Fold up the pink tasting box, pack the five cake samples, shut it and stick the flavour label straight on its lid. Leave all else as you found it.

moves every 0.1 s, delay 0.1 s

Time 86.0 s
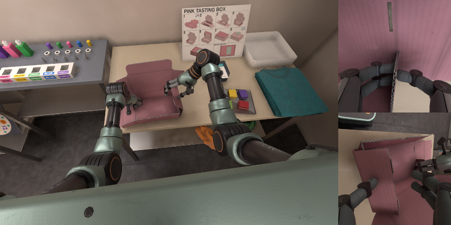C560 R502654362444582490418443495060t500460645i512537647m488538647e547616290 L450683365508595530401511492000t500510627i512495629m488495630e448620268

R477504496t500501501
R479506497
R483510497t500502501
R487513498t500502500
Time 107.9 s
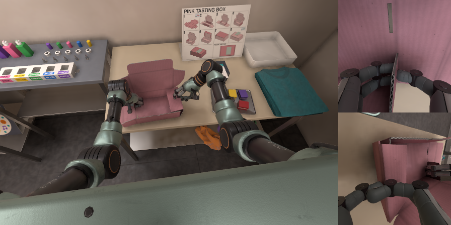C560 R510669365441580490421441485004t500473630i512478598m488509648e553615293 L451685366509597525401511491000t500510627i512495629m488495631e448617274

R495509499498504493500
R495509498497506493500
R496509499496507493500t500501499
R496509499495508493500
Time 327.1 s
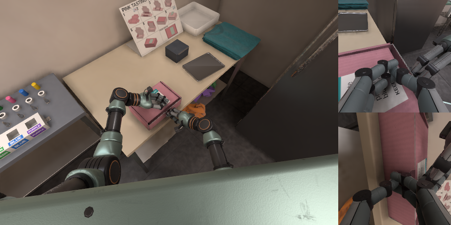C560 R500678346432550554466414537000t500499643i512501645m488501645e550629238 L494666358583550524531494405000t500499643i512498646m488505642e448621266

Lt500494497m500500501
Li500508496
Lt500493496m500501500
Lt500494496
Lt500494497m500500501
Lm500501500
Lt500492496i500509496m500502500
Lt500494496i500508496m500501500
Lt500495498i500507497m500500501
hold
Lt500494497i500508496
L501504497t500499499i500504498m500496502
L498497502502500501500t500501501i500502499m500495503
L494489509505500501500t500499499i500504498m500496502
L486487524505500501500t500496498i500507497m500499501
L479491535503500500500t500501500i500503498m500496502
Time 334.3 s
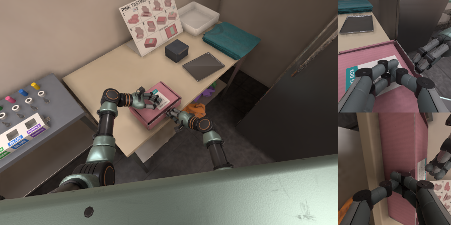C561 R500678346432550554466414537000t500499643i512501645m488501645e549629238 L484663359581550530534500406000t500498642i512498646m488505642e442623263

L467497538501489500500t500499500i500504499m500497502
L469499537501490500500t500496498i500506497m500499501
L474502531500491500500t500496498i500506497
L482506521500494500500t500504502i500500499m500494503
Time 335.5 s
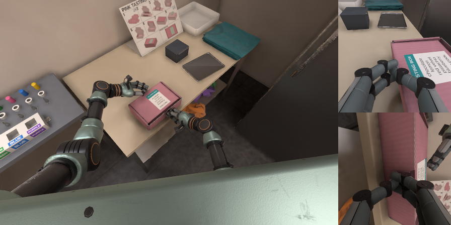C561 R500678346432550554466414537000t500499643i512501645m488501645e550629237 L467666379573550546553501415000t500499642i512498646m488504643e434615276

Rt500518488i500485491 L504500496500500499500t500482488i500518490m500513493
Rm500486492 L503500497t500482488i500518490m500513493
Lt500482487
Rt500519488i500484491m500485492 Lt500481486i500519489m500514492
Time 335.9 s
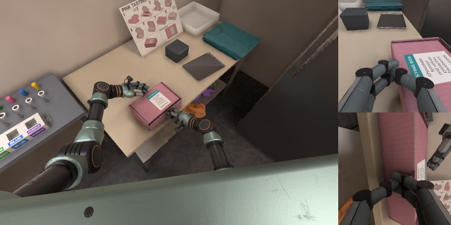C561 R500678346432550554466413537000t500499643i512501645m488501645e550629237 L468666379573550546553501415000t500497642i512500645m488504643e434616275

hold
hold
Ri500485491m500486492
hold
hold
Ri500484491m500485492
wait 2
Rm500486492
Ri500485491
L504500496
Ri500484491m500485492 L505501494
L506501493
L506501494
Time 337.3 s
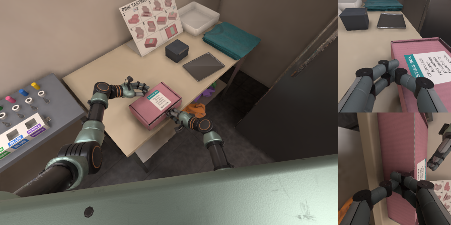C561 R500678346432550554466413537000t500499643i512501645m488500645e550629237 L468666378573550546553501415000t500497642i512500645m488505643e434616274

L504501495
Ri500485491m500486492
Rt500518488
hold
Rt500519488i500484491m500486492
Rt500520487m500485492
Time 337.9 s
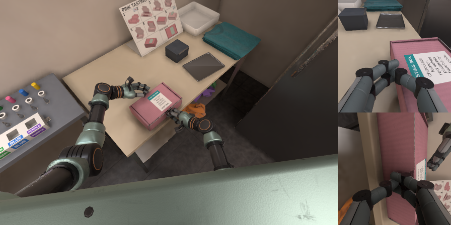C561 R500678346433550554466414537000t500499643i512500645m488500644e550629237 L469666378573549546553501415000t500497642i512500645m488504643e435617274

hold
Rt500519488m500486492
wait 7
R501499499 L500497499
R503497497 L496492500500500500500
R507494494 L491482496
R511491491 L487474488t500508504i500496502m500490505
R517483491 L486468481
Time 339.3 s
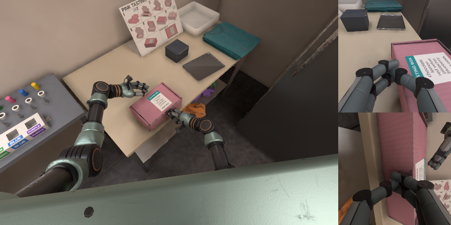C561 R501677344432550554466414537000t500499643i512500645m488500645e551629235 L467662377573550546553501415000t500497642i512500645m488506642e434617272

R522474494 L486467480t500507503
R525470496 L491478486m500492503
R525470498 Li500499500
R517481498
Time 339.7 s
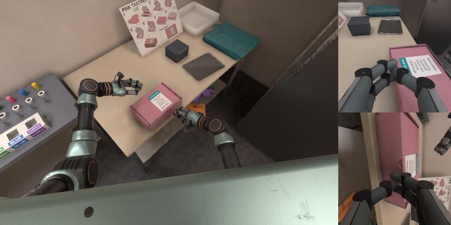C560 R510668342433550554466414537000t500499643i512501645m488500645e559629232 L462651371573550547553501415000t500500643i512497647m488504643e431622265

hold
Lt500504501i500501499m500494503
R499499499 Lt500503501m500495503
Lt500501500i500503498m500496502
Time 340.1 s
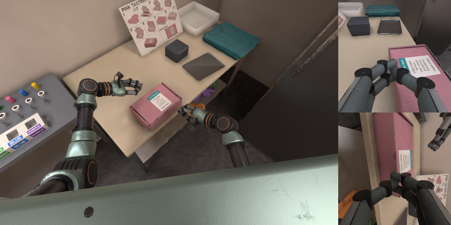C561 R514663342432550554466414537000t500499643i512500645m488500645e564628231 L462651370573550546553501415000t500499643i512497646m488503643e430621264

Lt500496498i500507497m500500501
L500499499
R509494502t500514491i500490494m500491494 L496494491t500501500i500501499m500495502
R524485508t500490501i500512502m500513502 L490486475t500520504i500482502m500476505
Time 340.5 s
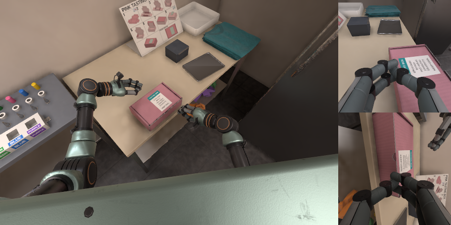C561 R514663342432550554466414537000t500499643i512500645m488500645e565628231 L462651370573550546553501415000t500499643i512498646m488505643e430621264

R536477512t500464504i500538503m500538503 L487481462t500536504i500463502m500461505
R541474513t500457503i500544501m500544502 L486478458t500549503i500458501m500454505
R541475513t500465502i500536500 L486478459
R541476514t500478499i500520499m500520499 L485478460i500481498m500476499
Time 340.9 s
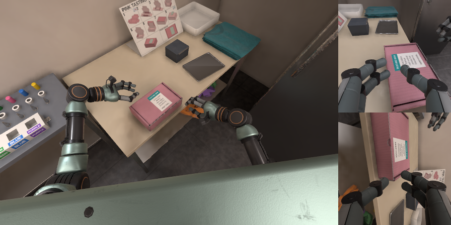C561 R527655346432550554466414537038t500472647i512528648m488528648e582625236 L457644358573550547553501415038t500528647i512471648m488476648e425625252

R540475514t500490499i500509499 L484479460i500491499
R539475514 L483479460
R531480510 L488483468
R515490504 L495491484
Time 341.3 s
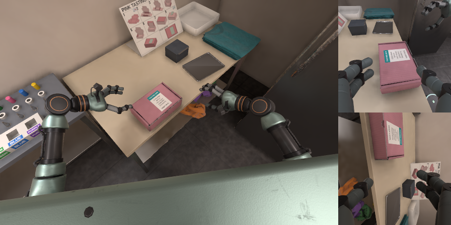C561 R542646352432550554466414538078t500452646i512547647m488547647e604614244 L451636343573550547553501415078t500548645i512453647m488454647e411625236

hold
hold
hold
hold
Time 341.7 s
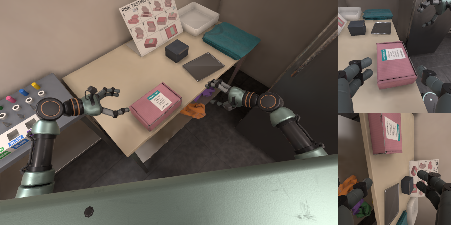C561 R548643354432550554466414537080t500451646i512548647m488548647e609611246 L449633337573550547553501415079t500549645i512452647m488453647e407623233

hold
R500499497 L499499498
hold
hold
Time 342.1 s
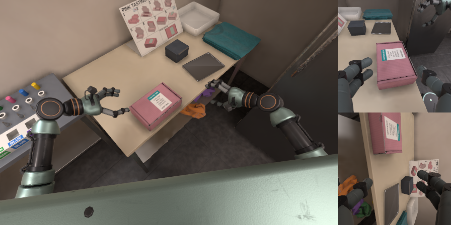C560 R548643354432550554466413537080t500451646i512548647m488548647e609611245 L449633337573550546553501415079t500549645i512452647m488453647e407623233

hold
hold
hold
hold
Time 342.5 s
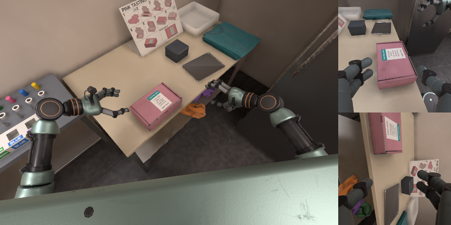C561 R548643353432550554466414537080t500451646i512548647m488548647e609611245 L448633337573550546553501415079t500549645i512452647m488453647e407623233

hold
hold
hold
hold
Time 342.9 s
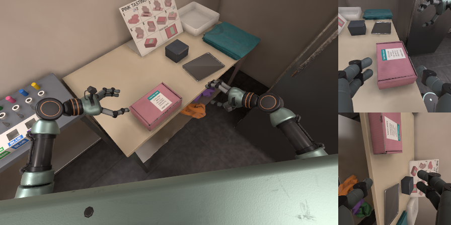C561 R548643353432550554466414537080t500451646i512548647m488548647e609611245 L448633337573550546553501415079t500549645i512452647m488453647e407623233

done
